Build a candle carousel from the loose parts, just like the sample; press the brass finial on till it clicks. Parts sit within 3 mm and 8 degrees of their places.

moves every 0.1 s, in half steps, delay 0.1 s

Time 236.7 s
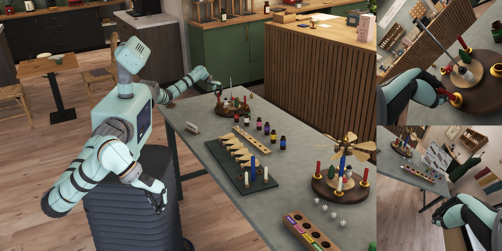C527 R470653433500600500596500473000t512536604i518544605m503541605e393655450 L533706756505600499410504457005t514471604i518451606m504456605e454681704

hold
Lt501491497i499510496
Lt501497499i500504499
Lt501501500i500499500
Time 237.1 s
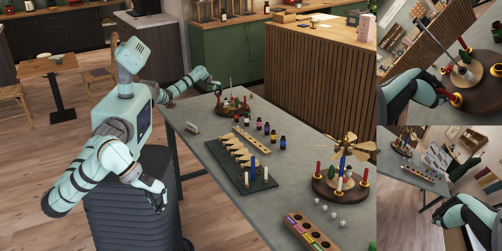C527 R470653433500600500596500473000t512536604i518544605m503541605e393655450 L533706756505600499410504457006t513472604i518450606m503456605e454681704

Lt501501500m501498500
Lt501502500i500498500m501497500
Lt501502500i500498500m500496500
Lt500506500i500494499m501492500
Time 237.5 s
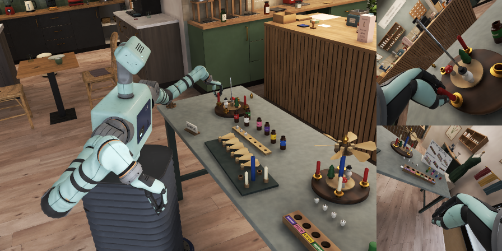C527 R470653433500600500596500473000t512536604i518544605m503541605e393655450 L533706756505600499410504457010t513474604i518448606m504453605e454681704

Lm500491500
Lt499503500i499497499
Lm499496501
hold
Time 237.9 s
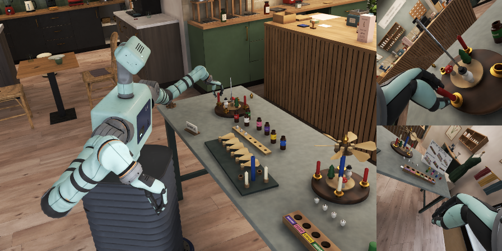C527 R470653433500600500596500473000t512536604i518544605m503541605e393655450 L533706756505600499410504457021t513478604i517444605m504444605e454681704

hold
L498492499
L498480499
L499468502
L499456502
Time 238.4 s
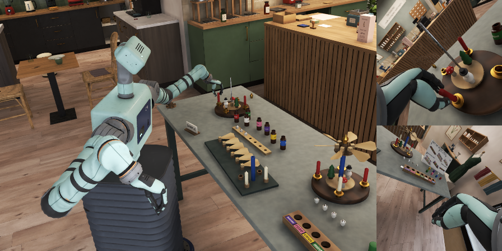C527 R470653433500600500596500473000t512536604i518544605m503541605e393655450 L533703756505600499410504458021t513478604i517444605m503444605e454679705

L499448497t500503500i500497500m500496500
L499454487500504500500t500504500i500496500m500495500
L498464473500510500500
L500468443500516500500
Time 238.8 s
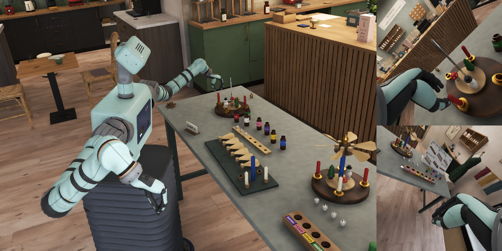C527 R470653433500600500596500473000t512536604i518544605m503541605e393655450 L533694753505600499408505461028t513481604i517440605m503440605e453676706

L502468414499522502500e485510498
L502470400499526502500e486512496
L505474394499526502500
L504480392497526501500
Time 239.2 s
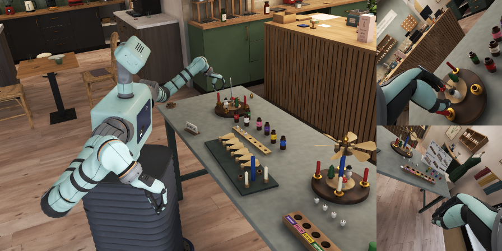C527 R470653433500600500596500473000t512536604i518544605m503541605e393655450 L535687729504600499402504480029t513482604i517440605m503439605e450678706

L503482393497528501500
L503484393497528501500
L503484393497526501500e503500499
L504486392499526502500e510500499
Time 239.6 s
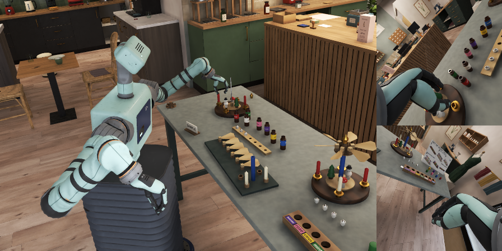C527 R470653433500600500596500473000t512536604i518544605m503541605e393655450 L536685709503600498400503497029t513482604i517440605m503439605e448678706

L504488392500528500500e513494501
L503490393498528499500e518492502
L504488392497526501500e525490502
L504490392497526501500e533488500
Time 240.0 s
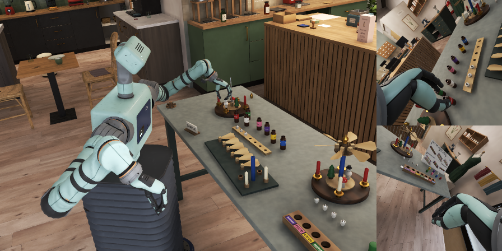C527 R470653433500600500596500473000t512536604i518544605m503541605e393655450 L537683685502600498401503517029t513482604i517440605m503439605e452676707

L504490392497526501500e539486498
L504492392499526502500e547484496
L503492401500526500500e549486493
L500494439498516499500
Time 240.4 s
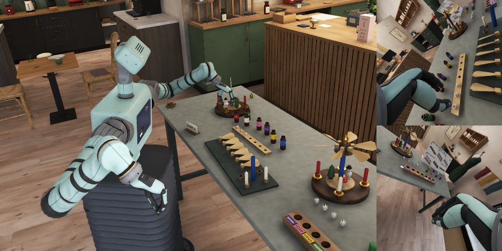C527 R470653433500600500596500473000t512536604i518544605m503541605e393655450 L539682660501600499407501537029t513482604i517440605m503439605e462672706

L499496478
hold
hold
hold
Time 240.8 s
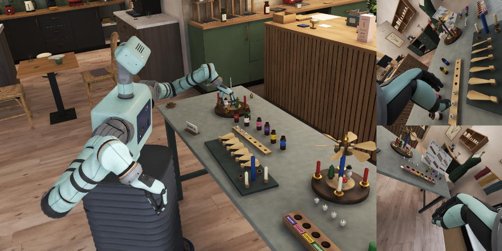C527 R470653433500600500596500473000t512536604i518544605m503541605e393655450 L539682659501600498407502538029t513482604i517440605m503439605e463672706

hold
hold
L500498500
hold
L499498502
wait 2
L499496457500512500500
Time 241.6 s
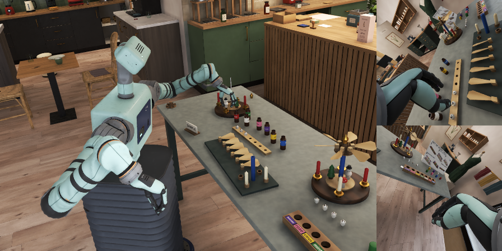C527 R470653433500600500596500473000t512536604i518544605m503541605e393655450 L539682659501600498407502538029t513482604i517440605m503439605e463672706

L500494410500524500500e552490485
L503494393500526500500e567492476
L504496392500526500500e572498467
L501496392500526500500e574504457
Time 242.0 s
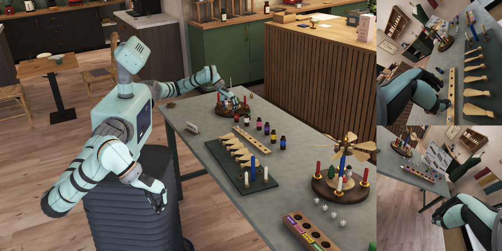C527 R470653433500600500596500473000t512536604i518544605m503541605e393655450 L541682638500600498416501554029t513482604i517440605m503439605e477670701

L501496392498528499500e575508448
L503498393498528499500e576512439
L504500392498526499500e574516431
L504500392498526499500e568518422
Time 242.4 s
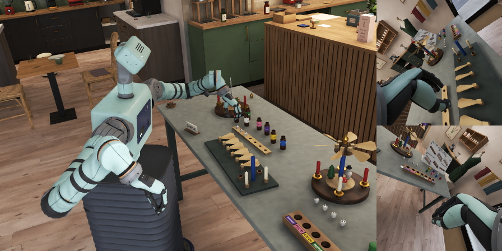C527 R470653433500600500596500473000t512536604i518544605m503541605e393655450 L542682617500600499427501568029t513482604i517440605m503439605e494672688

L502502391498526499500e562518416
L502504391500526500500e555516412
L503506393500528500500e548516408
L503508393498528499500e540516407
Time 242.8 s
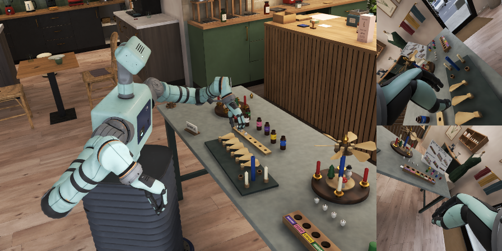C527 R470653433500600500596500473000t512536604i518544605m503541605e393655450 L544684590499600500444500583029t513482604i517440605m503439605e507675669

L503510393498526499500e533514405
L503512393498526499500e526512403
L502518395498526499500e517510402
L503524398499526497500e510510405
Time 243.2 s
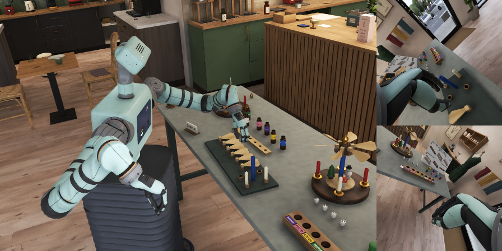C527 R470653433500600500596500473000t512536604i518544605m503541605e393655450 L545687569499600500459500591029t513482604i517440605m503439605e513677649

L502530402499526497500e503508408
L501538416498524499500e496510420
L502542433498520499500e489512434
L499540460499514497500
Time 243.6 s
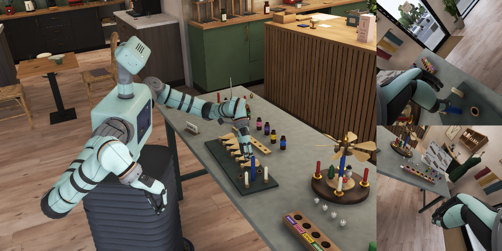C527 R470653432500600500596500473000t512536604i518544605m503541605e393655450 L546696548499600500478499598029t513482604i517440605m503439605e513678631

L499530483499510497500
L499516494
hold
hold
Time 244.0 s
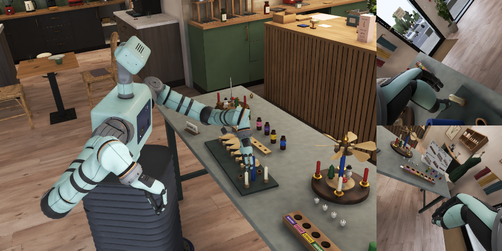C527 R470653433500600500596500473000t512536604i518544605m503541605e393655450 L546701545500600500483500598029t513482604i517440605m503439605e512680629

hold
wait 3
L497496505
hold
hold
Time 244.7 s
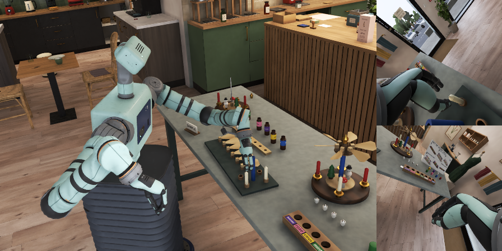C527 R470653433500600500596500473000t512536604i518544605m503541605e393655450 L546701545500600500483500598029t513482604i517440605m503439605e512680629

hold
L501510503t500496500i500504500m500504500
L501526503
L500536504m500504500
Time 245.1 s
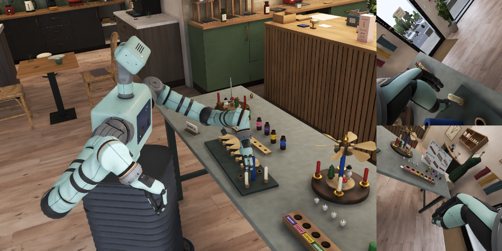C527 R470653433500600500596500473000t512536604i518544605m503541605e393655450 L546704545500600500483500598024t513479604i517442605m503442605e511682629

L498540503t500496500i500501500
L498536503t500499500i500501500
L499526502t500497499i500502499m500502499
L499514502t500501500i500501500m500500499
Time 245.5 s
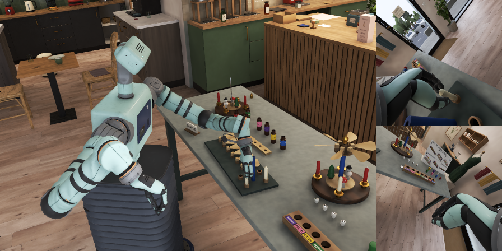C527 R470653433500600500596500473000t512536604i518544605m503541605e393655450 L546712545500600500483500598020t513476604i517444605m503444605e508685629

Lm500499500
Li500499501m500499501
Lt500499501i500501501m500502501
Lt500496500i500504500m500505500
Lt500495500i500505500m500506500
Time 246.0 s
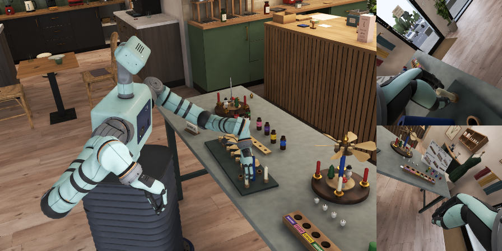C527 R470653433500600500596500473000t512536604i518544605m503541605e393655450 L546713545500600500483500598019t513477605i517444606m503445606e508686629

Lt500495500i500506500m500506500
Lt500495500i500505500m500505500
Lt500496500i500506500m500506500
Lt500501500i500501500m500506500
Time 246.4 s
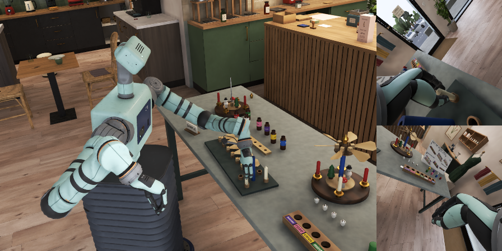C527 R470653433500600500596500473000t512536604i518544605m503541605e393655450 L546713545500600500483500598009t513472605i517449606m503451606e508686629

Li500500499m500506499
Lt500494498i500505498m500501499
Lt501487497i500508498
Lt501487496i500509497m500501498
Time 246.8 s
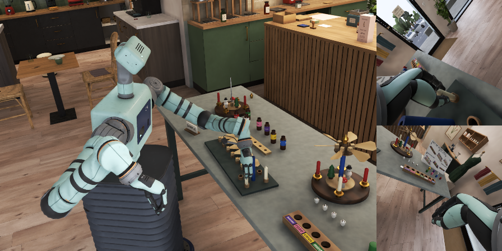C527 R470653433500600500596500473000t512536604i518544605m503541605e393655450 L546713545500600500483500598007t513473605i518451605m503455605e508686629

Lt501489497m501503498
Lm501504498
hold
hold
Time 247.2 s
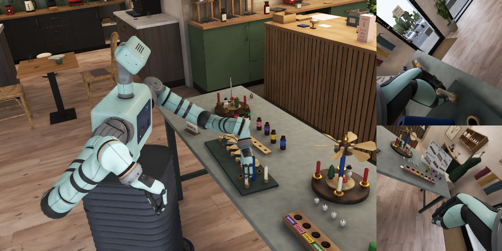C527 R470653433500600500596500473000t512536604i518544605m503541605e393655450 L546713545500600500483500598005t512471605i519451606m504455605e508686629

L499474502
L495450504t502489497i499509497
L478444517499494502500
L464446532499486502500i498510497
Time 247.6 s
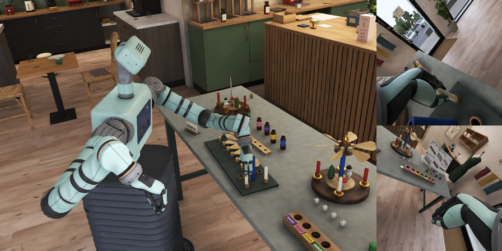C527 R470653432500600500596500473000t512536604i518544605m503541605e393655450 L546706546500600500482500598005t513471605i519451606m504455605e510683631

L457448553500480500500t502487495i498511496
L456448574500476500500t502485495i498512496e499502566
L461454589500476500500
L467462595499476502500t502486495
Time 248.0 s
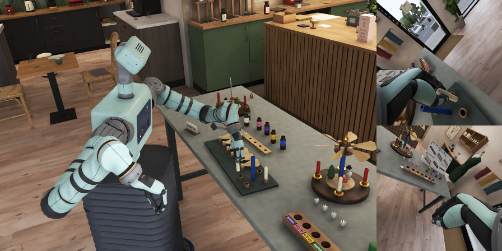C527 R470653433500600500596500473000t512536604i518544605m503541605e393655450 L536694561501600499465501593005t513471605i517451606m504455605e510683646

L475468600501476503500
L478472602502476501500
L482476604502476501500e474482590
L485478606501476503500e466482592
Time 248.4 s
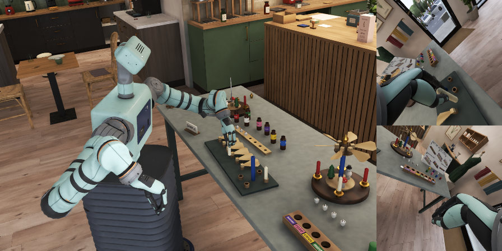C527 R470653433500600500596500473000t512536604i518544605m503541605e393655450 L531688583501600499448501585005t513471604i517451606m504455605e505680667

L489482609501474503500e458478594
L490486610502474501500e449474593
L491488608502476501500e439474589
L494490607502476501500e429474583
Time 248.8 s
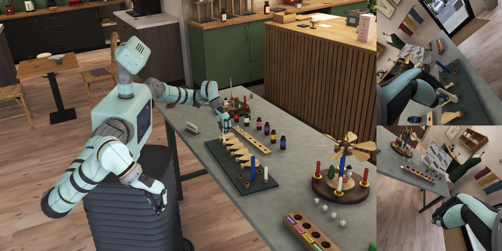C527 R470653433500600500596500473000t512536604i518544605m503541605e393655450 L528685603500600499434501575005t513471604i517451606m504455605e494675687

L498492609502474501500e421476578
L498492609502474501500e416480570
L498494609502476501500e415486557
L500496609502476501500e415494546
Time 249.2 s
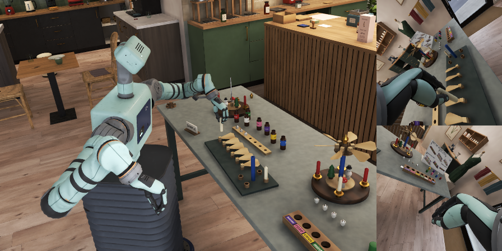C527 R470653433500600500596500473000t512536604i518544605m503541605e393655450 L527684626500600499421501562005t513471604i517451606m504455605e475671702

L502498610501474498500e416504532
L503500608503474499500t501487496i500513495e424508523
L505502609502474501500e432514514
L506502610502474501500e439518507
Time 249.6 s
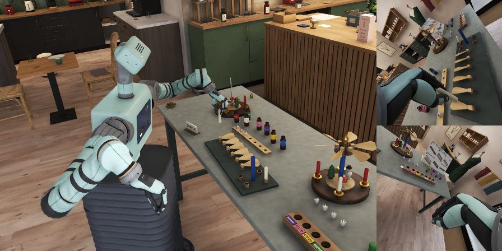C527 R470653433500600500596500473000t512536604i518544605m503541605e393655450 L528684649500600499411501546005t513471605i518451606m504455605e458673707

L506504610503474499500e447518502
L508506609503474499500e455516500
L510510608502474501500e466516498
L512510609502476501500e473514497
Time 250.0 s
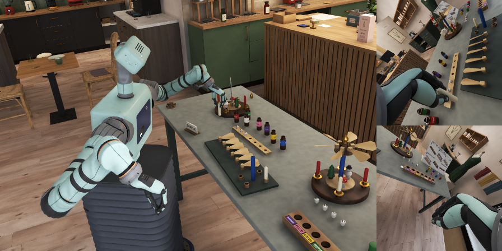C527 R470653433500600500596500473000t512536604i518544605m503541605e393655450 L530685673500600499404501529005t513471605i519452606m504455605e448677706

L512512609503474499500t502486495m500502499e482514496
L513516607503474499500e490514494
L516518607500474500500e500514493
L519522606500474500500e507512493
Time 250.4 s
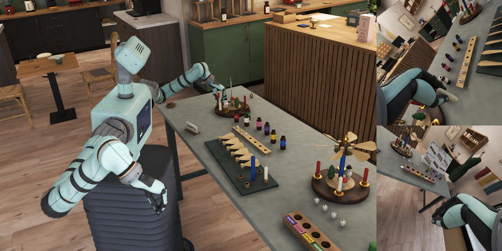C527 R470653433500600500596500473000t512536604i518544605m503541605e393655450 L533689696500600499401500510005t513471605i519451606m504455605e446680705

L523526602503474499500e514512492
L527530597503474499500e524510492
L526532582503478499500e527510491
L523530564503482499500e527510491
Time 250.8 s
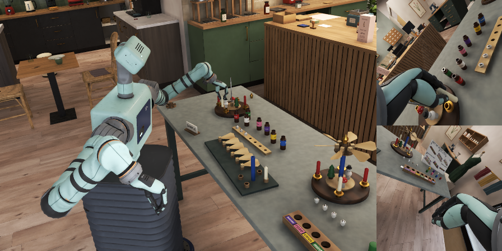C527 R470653433500600500596500473000t512536604i518544605m503541605e393655450 L538695717500600498400500492005t513471604i519451606m504455605e451682703

L519526545503486499500
L512518529503490499500
L505508515t503486496i498513495
L500502504
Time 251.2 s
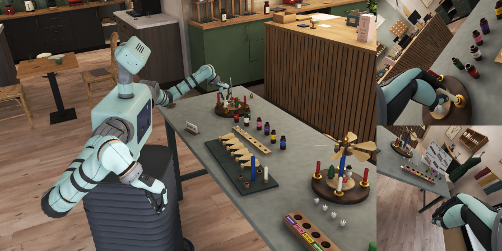C527 R470653433500600500596500473000t512536604i518544605m503541605e393655450 L542700726500600499401500483005t513471604i519451606m504455605e455683702

hold
hold
hold
hold
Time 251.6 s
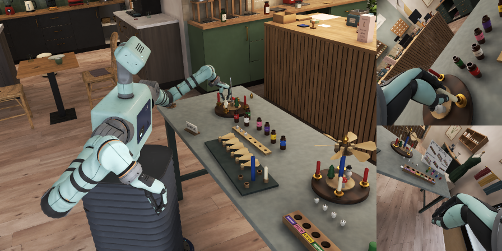C527 R470653433500600500596500473000t512536604i518544605m503541605e393655450 L542701726500600500401500483005t513471605i518451606m504455605e455683702

L498496499t503486495i499514494m500501500
hold
hold
hold
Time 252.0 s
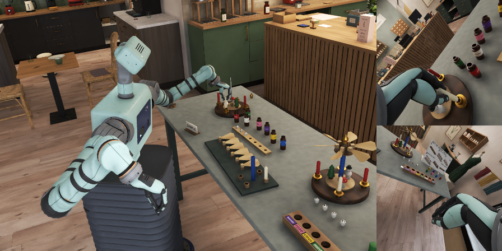C527 R470653433500600500596500473000t512536604i518544605m503541605e393655450 L542701726500600500401500483005t513471605i520452606m504455605e454683702

Lt503490497i497509496
hold
hold
L497500501
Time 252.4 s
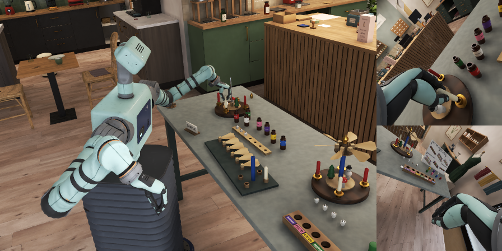C527 R470653433500600500596500473000t512536604i518544605m503541605e393655450 L542701726500600500401500483006t514471605i517451606m504455605e455683702

L497504501498500499500
L497506501
L499508502
L500508500t500489497i500511496m500499500
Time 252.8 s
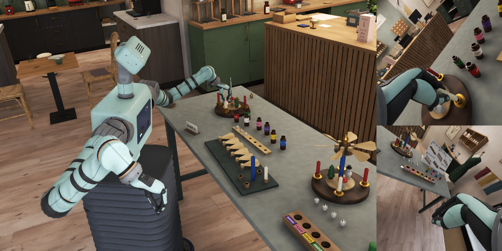C527 R470653433500600500596500473000t512536604i518544605m503541605e393655450 L542703726501600499401501483006t515472605i517451606m504455605e454684702

L498508499
L497508501i500512496
L497508501m500501500
L497508501
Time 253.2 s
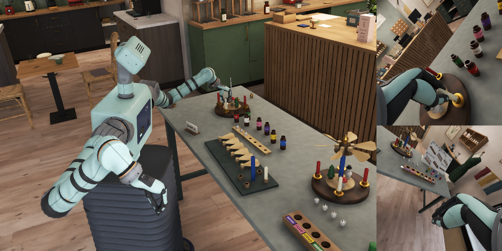C527 R470653433500600500596500473000t512536604i518544605m503541605e393655450 L542705726501600499401501483006t513471605i518451606m504454605e454686701

L497508501i499511496
L498504499
hold
Lt502487495i498512495
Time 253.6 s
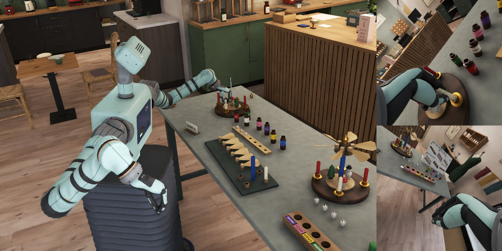C527 R470653433500600500596500473000t512536604i518544605m503541605e393655450 L542706726501600499401501483006t513472605i519451606m504455605e454686701

hold
Lt502490497i499509497
Lt501497499i501503499
Lt500501500i501500500m500499500
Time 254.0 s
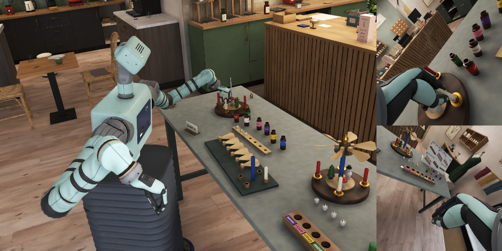C527 R470653433500600500596500473000t512536604i518544605m503541605e393655450 L542706726501600499401501483006t513472605i518451606m504455605e454686701

Lt500501500i500499500m500498500
Lt500502500i500498500m500497500
Lt500502500i500497500m500497500
Lt500505500i500495499m500492500
Lt500505500i500494500m500491500
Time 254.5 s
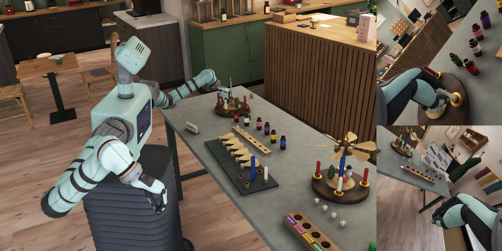C527 R470653433500600500596500473000t512536604i518544605m503541605e393655450 L542707726501600499401501483012t513474605i519448606m504452605e454686700

Lt500503500i499496500m500493500
hold
hold
L499496502
